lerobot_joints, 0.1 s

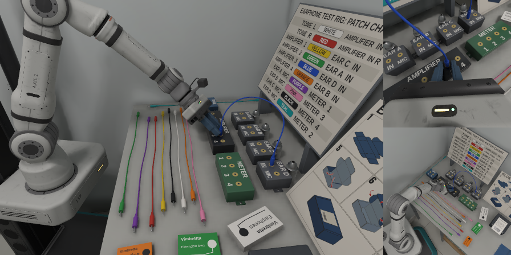R joints -25 16 119 -83 30 111, 620 137 856, 73 -21 -65, -27 -96 1, 20. Torso joints 293. Camera 640 -533 1281, -14 84 -53, 99 15 -1
{"j1.pos": -24.8, "j2.pos": 16.3, "j3.pos": 118.6, "j4.pos": -83.5, "j5.pos": 30.0, "j6.pos": 111.2, "grip.pos": 18, "t1.pos": 292.7}

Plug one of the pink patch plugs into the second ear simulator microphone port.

{"j1.pos": -26.1, "j2.pos": 14.1, "j3.pos": 117.3, "j4.pos": -70.3, "j5.pos": 32.5, "j6.pos": 100.5, "grip.pos": 18, "t1.pos": 292.8}
